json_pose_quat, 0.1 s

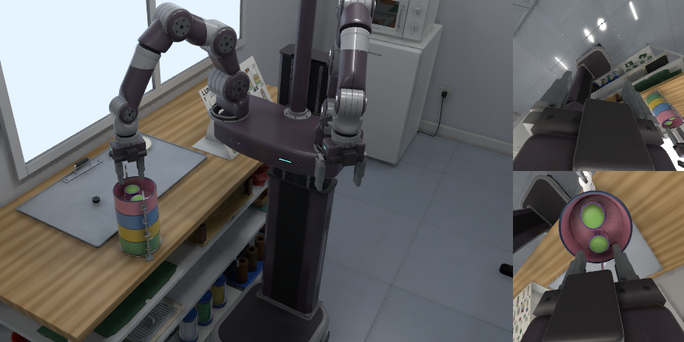R 397 -314 244, 1 0 -100, 87 -49 0, 52. L 270 283 387, 0 0 -100, 71 -71 0, 94. Base. Camera 1352 652 1174, -72 -41 -56, -51 86 4
{"right": {"position": [0.397, -0.314, 0.244], "rotation": [0.001, 0.864, 0.503, 0.003], "gripper": 0.052}, "left": {"position": [0.270, 0.283, 0.387], "rotation": [0.001, 0.924, 0.382, 0.002], "gripper": 0.094}, "base": [0.000, 0.000, 0.000]}

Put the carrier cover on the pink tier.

{"right": {"position": [0.364, -0.355, 0.240], "rotation": [-0.002, 0.864, 0.503, 0.000]}, "left": {"position": [0.269, 0.284, 0.387]}}
